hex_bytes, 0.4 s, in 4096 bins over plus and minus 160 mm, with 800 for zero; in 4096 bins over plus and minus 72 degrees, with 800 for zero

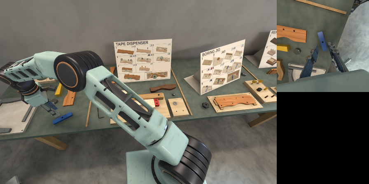R -473 577 326, 0 100 0, 57 0 -82, 40. Base. Camera 680, 0 78 62, 100 0 0

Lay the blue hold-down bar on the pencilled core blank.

7EA7F0AB7800800800B65800800800
